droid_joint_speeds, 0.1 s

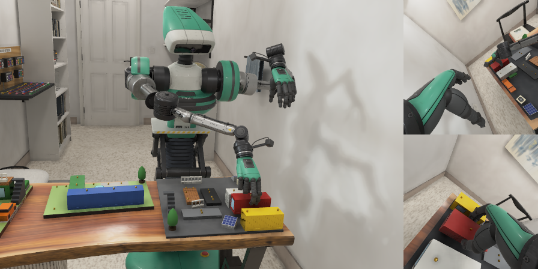R joints 81 -17 -93 39 44 -62 70, 605 167 832, 0 1 -100, 100 0 0, 46, tips 15 16 124, 24 77 126, 6 76 125, -10 40 62, -21 40 56. L joints -37 80 80 136 89 -90 36, 361 329 1125, 0 -1 -100, -100 1 0, 96, tips 15 12 123, 21 -106 124, 4 -106 125, -13 -107 122, -28 -104 102. Torso joints 250. Base. Camera 1654 -231 1336, -95 19 -25, 19 98 5

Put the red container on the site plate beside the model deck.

[0.39, 0.48, -0.12, 0.94, 0.24, -0.54, 0.53, 0.68, 0.000, 0.000, 0.000, 0.000, 0.000, 0.000, 0.000, 0.000, 0.000, 0.000, 0.001, -0.011, -0.008, -0.005, -0.011, 0.00, 0.00, 0.00, -0.01, 0.00, 0.01, -0.01, 0.00, 0.000, 0.000, 0.000, 0.000, 0.000, 0.000, 0.000, 0.000, 0.000, 0.000, 0.000, 0.000, 0.000, 0.000, 0.000, 0.001, 0.000, 0.000, 0.00]
